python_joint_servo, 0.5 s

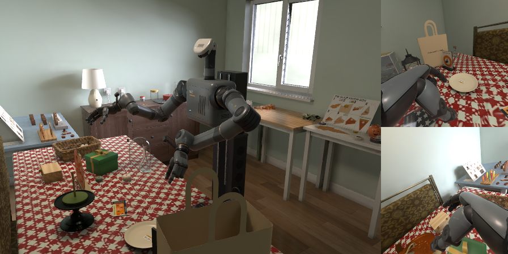R joints 11 46 -15 122 6 -67 116, 634 -286 307, 69 43 -58, 53 -85 0, 84, tips 17 -4 124, 28 96 125, 6 97 124, -17 97 121. L joints 48 80 -94 137 9 -100 173, 465 304 153, 53 6 -85, -19 -96 -19, 48, tips 17 -3 124, 27 -89 125, 6 -44 75, -13 -40 67. Torso joints 666. Base. Camera 993 1343 715, -50 -82 -27, -85 52 1
right.servo_j([0.191, 0.802, -0.254, 2.124, 0.105, -1.177, 2.025])
right.gripper.move(0.084)
right.move_thumb(0.017, -0.004, 0.124)
right.move_index(0.028, 0.096, 0.125)
right.move_middle(0.006, 0.097, 0.124)
right.move_ring(-0.017, 0.097, 0.121)
left.servo_j([0.840, 1.397, -1.632, 2.400, 0.150, -1.753, 3.019])
left.gripper.move(0.048)
left.move_thumb(0.017, -0.003, 0.124)
left.move_index(0.027, -0.089, 0.125)
left.move_middle(0.006, -0.044, 0.075)
left.move_ring(-0.013, -0.040, 0.067)
torso.move(0.666)
base.move(0.000, 0.000, 0.000)

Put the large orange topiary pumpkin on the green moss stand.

right.servo_j([0.193, 0.803, -0.252, 2.126, 0.106, -1.182, 2.024])
right.move_thumb(0.017, -0.003, 0.124)
left.servo_j([-0.006, 1.321, -0.983, 2.398, -0.192, -1.786, 3.019])
left.move_thumb(0.016, -0.003, 0.124)
left.move_index(0.027, -0.090, 0.125)
torso.move(0.665)
